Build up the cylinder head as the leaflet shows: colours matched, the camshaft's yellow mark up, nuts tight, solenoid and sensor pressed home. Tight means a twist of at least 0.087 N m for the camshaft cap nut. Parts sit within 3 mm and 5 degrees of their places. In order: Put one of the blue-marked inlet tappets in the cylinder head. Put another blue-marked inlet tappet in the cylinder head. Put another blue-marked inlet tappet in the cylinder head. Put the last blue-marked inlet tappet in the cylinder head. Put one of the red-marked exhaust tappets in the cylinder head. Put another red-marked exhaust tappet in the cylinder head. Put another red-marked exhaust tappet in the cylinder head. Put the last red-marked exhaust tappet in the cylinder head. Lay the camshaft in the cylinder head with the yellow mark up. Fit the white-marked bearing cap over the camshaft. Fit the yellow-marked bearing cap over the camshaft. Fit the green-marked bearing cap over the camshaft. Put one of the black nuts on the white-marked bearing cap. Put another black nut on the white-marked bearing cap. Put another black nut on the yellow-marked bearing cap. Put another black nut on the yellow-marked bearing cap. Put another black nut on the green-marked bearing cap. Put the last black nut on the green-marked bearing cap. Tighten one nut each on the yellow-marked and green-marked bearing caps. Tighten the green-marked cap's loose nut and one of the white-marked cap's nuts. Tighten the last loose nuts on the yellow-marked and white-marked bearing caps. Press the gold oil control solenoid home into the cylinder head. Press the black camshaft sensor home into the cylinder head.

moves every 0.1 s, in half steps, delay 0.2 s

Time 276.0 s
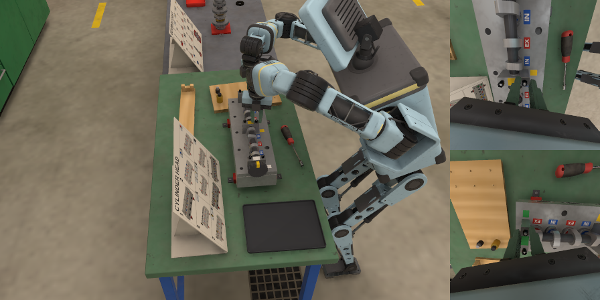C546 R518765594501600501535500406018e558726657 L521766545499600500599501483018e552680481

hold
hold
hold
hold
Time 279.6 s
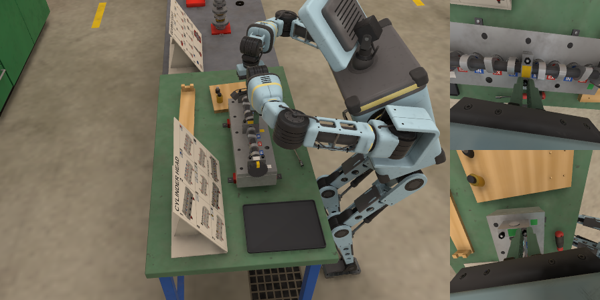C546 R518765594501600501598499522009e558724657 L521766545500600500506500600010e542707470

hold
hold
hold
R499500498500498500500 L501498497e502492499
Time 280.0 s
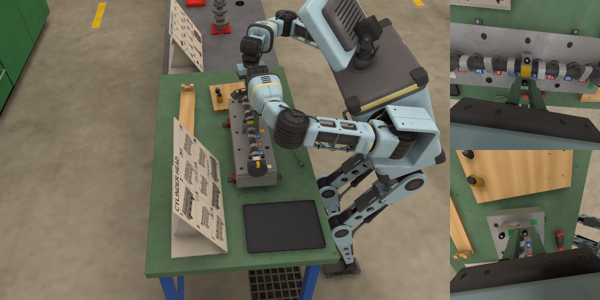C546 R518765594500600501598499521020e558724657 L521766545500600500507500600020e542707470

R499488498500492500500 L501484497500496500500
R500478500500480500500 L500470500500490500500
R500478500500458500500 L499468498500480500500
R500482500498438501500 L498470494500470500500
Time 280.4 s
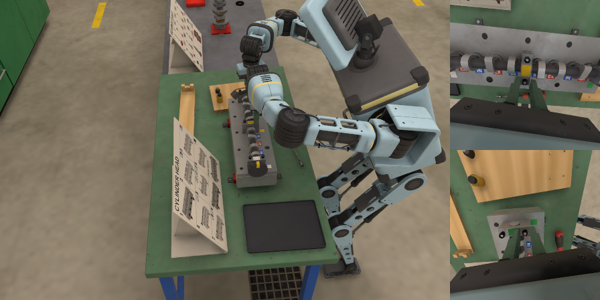C546 R518764594500600501597499523020e558723657 L521765545500600500506500600020e542706470

R500488500500434500500 L497476485500458500500
R500492500500442500500 L497484481500450500500
R497492499500450500500 L494490473500440500500
R497492499500454500500 L495492467500428500500e507480474
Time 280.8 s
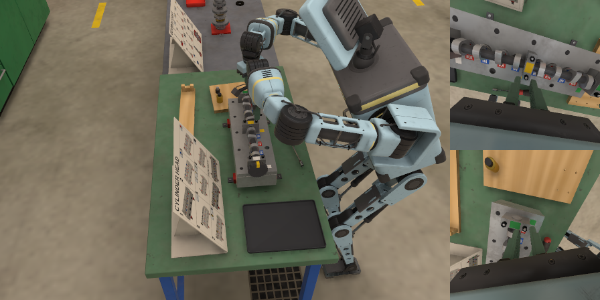C546 R518760594500600501581499559020e558722657 L521759544500600500484500599020e543702469

R497492499500456500500 L495496460500416500500e509476467
R497494499500458500500 L494498456500410500500
R497494499498458501500 L493498454500406500500
R494494499498458501500 L492500455500404500500
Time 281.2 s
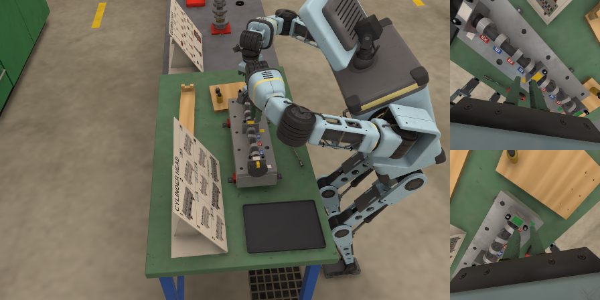C546 R518759594500600501555499583020e557723656 L520757537499600500437500578020e544698463

R494496499500456500500e500490500 L492502452500402500500
R494496499500456500500 L493500454500404500500
R493496500500454500500 L492498455500404500500e515480468
R493498500500450500500 L493502454500404500500e517480467
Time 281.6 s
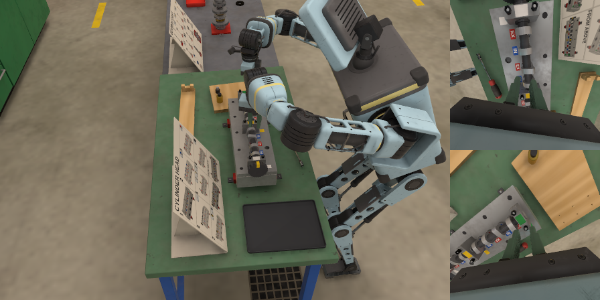C546 R517758593500600500526500597020e557722656 L518757527500600500402500518020e547695455

R490498499501444502500 L493500454500404500500e517482467
R490496499501440502500 L493498454500404500500e518482466
R490498499500436500500 L493500454500404500500e519480471
R488498501500432500500 L492500455500404500500
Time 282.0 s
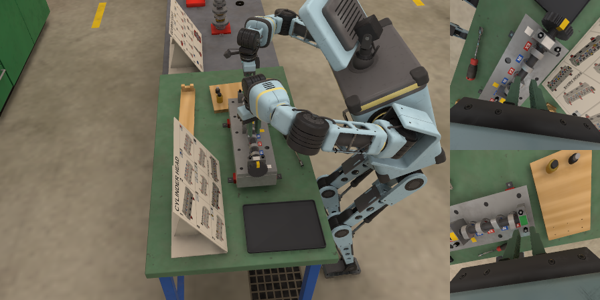C546 R515757593500600500494500600020e556721655 L517757518500600500410500457020e550691448

R487500499500420500500 L493500457500408500500
R484502498500408500500 L494500458500414500500
R484500498500404500500 L493500461500424500500
R486500500500408500500 L493502464500436500500e515488480
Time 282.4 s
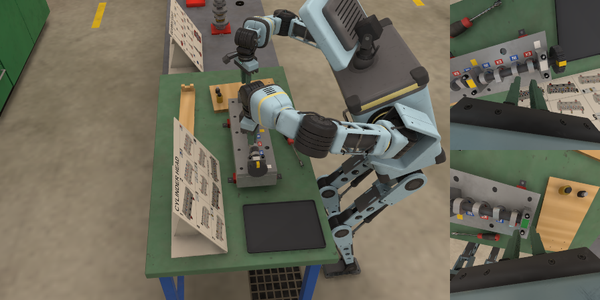C546 R513756593500600500448500585020e555722654 L515757509500600500460500409020e554688441

R486502500500420500500 L494504466500452500500e513490484
R487502499500434500500 L496506472500468500500
R487504499501456502500 L498508479500484500500
R486506500501474502500 L497506485500494500500
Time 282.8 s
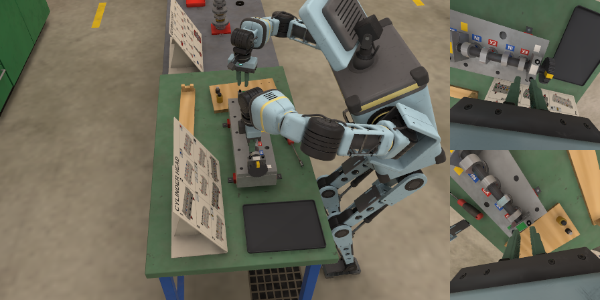C546 R509757593501600500404501527020e553723652 L514757499500600501515501401020e557686437

R490506499500488500500 L499506491
R494506499
L500502500
hold
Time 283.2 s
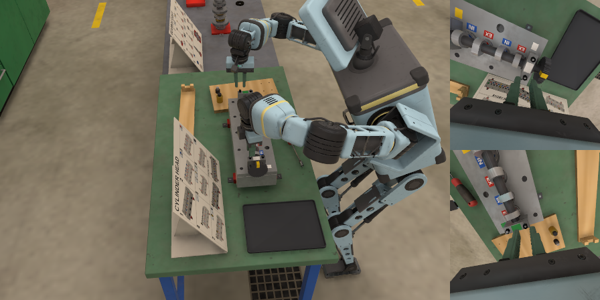C546 R507758593500600501400500504020e552723651 L513759496500600501523501403020e558686435

hold
hold
hold
R500512500 L498514501
R503526501 L498526501500498500500
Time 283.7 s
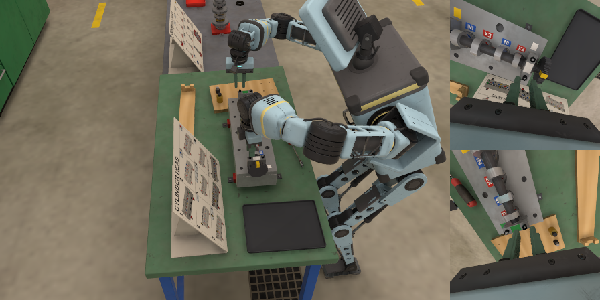C546 R506758593500600501400500504020e552724651 L513759496500600501522501403020e558686435

R503530501 L498530501
R500524500 L498524501
R500518500 L500518500498500501500
R500512500498500501500 L499512498
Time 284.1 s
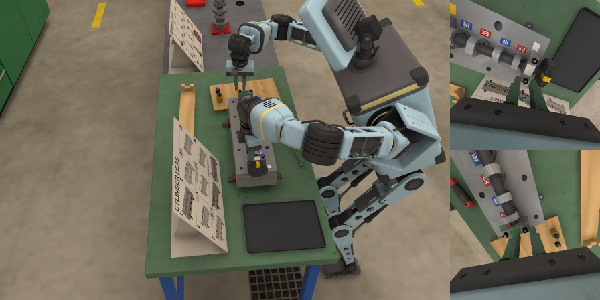C546 R507763593500600501400500504020e552725651 L513764496500600501523501403020e557688435

R500506500
hold
L500500500
hold
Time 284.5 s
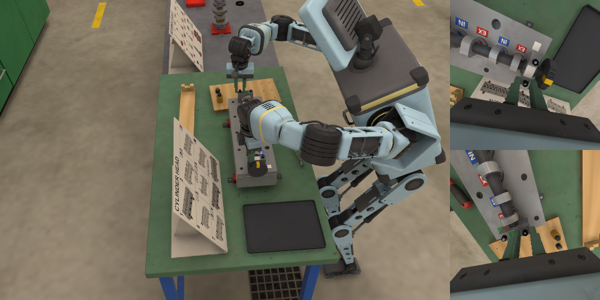C546 R507765593500600500400500504020e553727652 L513766496499600500523500403020e556689435

R500500500500500500479 L500500500500500500480
hold
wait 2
R502500499500506500500 L499500503500508500500
R502500499499540498500e500494500 L498500501500548500500
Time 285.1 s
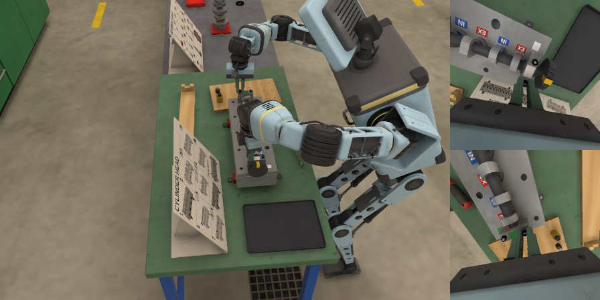C546 R507765593500600500400500504009e553727652 L513766496499600500523500403009e556689435

R502500499499578498500 L498500501500594500500
R502500499500598500500 L498500501500616500500e496520491
R500500500500602500500 L498500501500620500500
R500500500499604498500 L498500501500622500500
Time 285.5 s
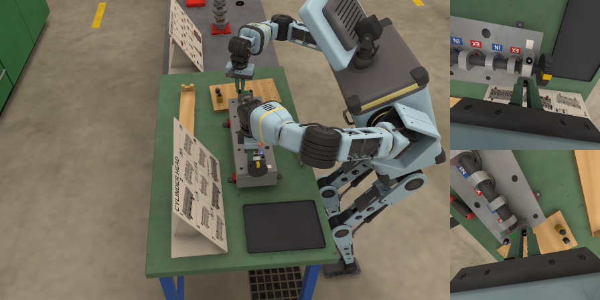C546 R507765593500600500405500532009e553726652 L513766496499600500489500401009e556691434

R500500500499602498500 L498500501500622500500e497518492
R500500500499600498500 L498500501500620500500
R498500501500602500500e500494500 L498500501500618500500
R498500501500602500500 L498500501500618500500
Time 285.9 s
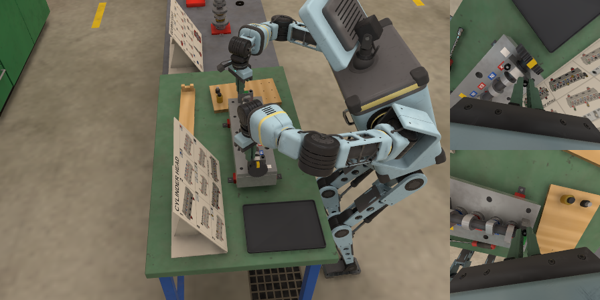C546 R507765593500600500453500588009e553727652 L513766496499600500416500446009e555696432

R498500501500602500500 L498500501500620500500
R498500501499602498500 L500500500500622500500e498514497
R499500503499602498500 L500500500500620500500
R499500503500602500500e500496500 L500500500498618501500
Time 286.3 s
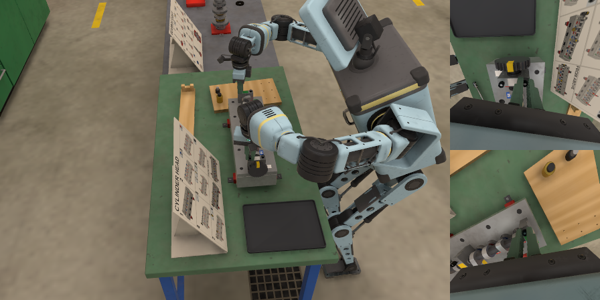C546 R507765592500600500526500596009e553726652 L513766496499600500405499530009e554700431

R499500503502602499500 L500500500498620501500
R499500503502602499500 L500500500497618499500
R499500503502602499500 L500500500499618498500e497510502
R501500504500602500500 L500500500500620500500
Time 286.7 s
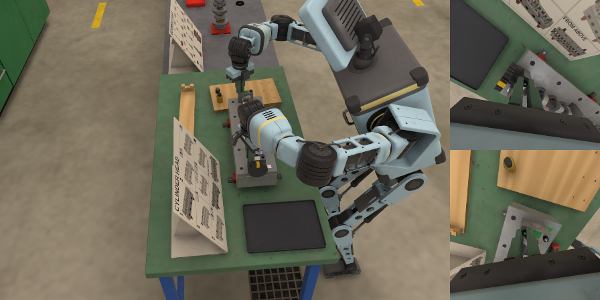C546 R507765592500600500580500560009e553726652 L513766496499600501453499588009e554703430

R501500504500596500500 L500500500500612500500
R501500504501560497500 L500498500498570501500
L500498500498526501500
hold
